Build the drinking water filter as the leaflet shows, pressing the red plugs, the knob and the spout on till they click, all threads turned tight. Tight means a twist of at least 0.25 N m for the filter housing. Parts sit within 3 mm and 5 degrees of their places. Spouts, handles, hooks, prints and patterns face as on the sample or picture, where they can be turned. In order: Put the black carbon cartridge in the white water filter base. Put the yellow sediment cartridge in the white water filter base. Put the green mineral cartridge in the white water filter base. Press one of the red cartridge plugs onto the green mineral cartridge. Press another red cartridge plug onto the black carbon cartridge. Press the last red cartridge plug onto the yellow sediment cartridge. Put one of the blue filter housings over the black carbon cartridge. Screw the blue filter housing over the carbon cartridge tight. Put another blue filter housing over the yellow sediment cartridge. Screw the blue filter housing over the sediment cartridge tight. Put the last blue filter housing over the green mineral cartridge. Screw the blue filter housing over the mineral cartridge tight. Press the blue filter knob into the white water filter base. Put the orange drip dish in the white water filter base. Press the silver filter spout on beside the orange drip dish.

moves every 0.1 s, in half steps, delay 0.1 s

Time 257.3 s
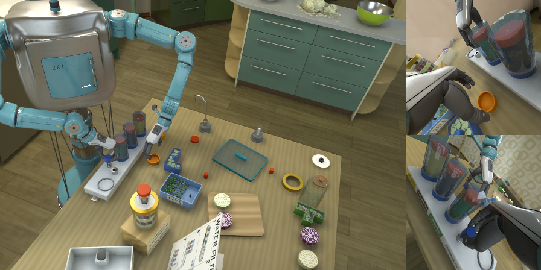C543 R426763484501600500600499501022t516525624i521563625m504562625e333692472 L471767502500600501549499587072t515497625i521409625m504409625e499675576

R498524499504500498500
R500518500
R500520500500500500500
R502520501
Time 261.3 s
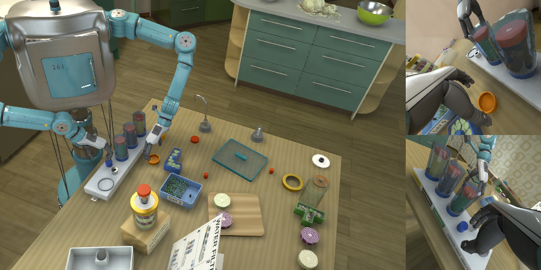C543 R415757480502600501600498500044t515517624i522576625m504577625e325687469 L471767501500600501549500587086t515504625i521403625m504403625e499674576

R399488464500504503500 L500500500
R397492466
R396494465
R396494465500502503500e412466515
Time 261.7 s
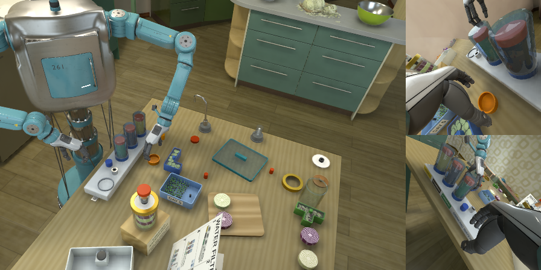C543 R390754471501600501600499498044t515517624i521576625m504577625e298681469 L471767501500600501549500587086t515504625i521403625m504403625e499675576

R397494463e416464521
R400494466500502503500e418472527
R411494469e430476529
R424494474500502500500e444480527
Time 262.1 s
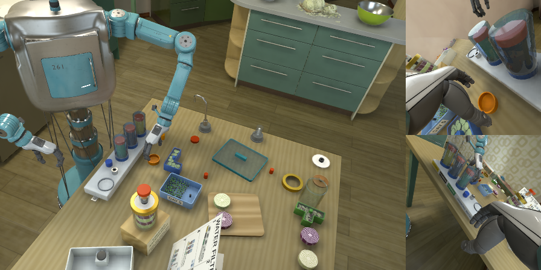C543 R369753464500600501600500497044t515517624i521576625m504577625e281675474 L471767502500600501549499587086t515504625i521403625m504403625e499674576

R457498484500502500500
R485500496
R498500499
hold
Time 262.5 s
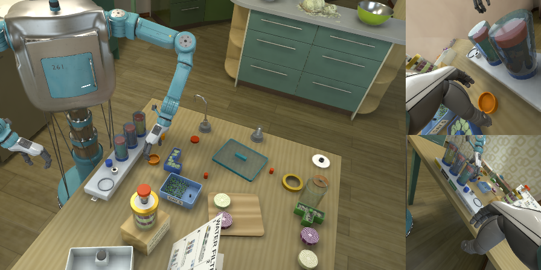C543 R363753462500600501600500496044t515517624i521576625m504577625e277673476 L471767501500600501549499587086t515504625i521403625m504403625e499674576

hold
hold
hold
L500520500t500496500i500505500m500505500
L500538500498500499500
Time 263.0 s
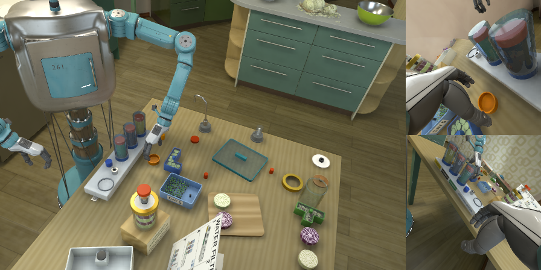C543 R363753462500600501600500496044t515517624i521576625m504577625e277673476 L471768501500600501549499587084t515503625i521404625m504404625e499675575

L498548499t500496500i500505500m500505500
L501544498t500496500i500505500m500505500
L500538500t500496500i500505500m500505500
L500528500t500496500i500505500m500505500
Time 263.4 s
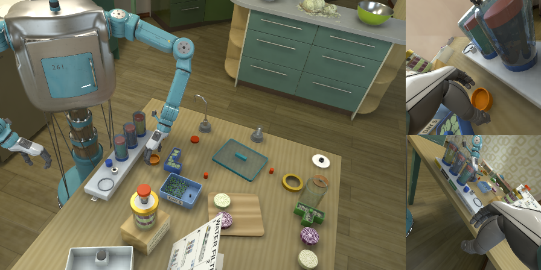C543 R363753462500600501600500496044t515517624i521576625m504577625e277673476 L471777501500600500549500587071t516497625i521411625m504411625e497682573

Lt500496500i500505500m500505500
L500504500t500496500i500505500m500505500
Lt500496500i500505500m500505500
Lt500496500i500505500m500505500
